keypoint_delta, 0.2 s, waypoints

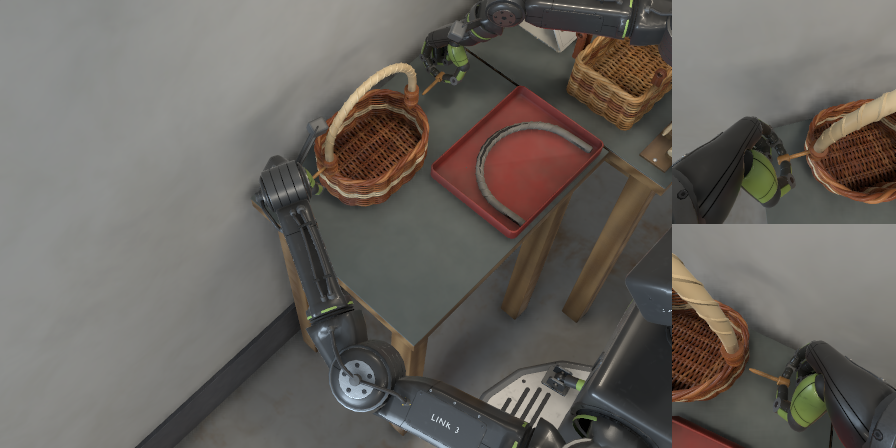R 136 1259 969, -7 94 -34, -69 20 69, 2, tips 18 34 106, 19 57 108, 6 45 62, -10 42 56, -22 42 51. L -104 1234 736, 46 86 20, 74 -25 -62, 2, tips 18 -34 106, 19 -56 108, 6 -45 62, -10 -43 56, -22 -42 51. Camera 2088, -4 88 47, 100 5 0

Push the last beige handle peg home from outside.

R493482501502497494509497488t500503498i501496498m500500500r500500500l500500501 L500499501497502502504500496t501495498i501503498m500500500r500501500l501501501
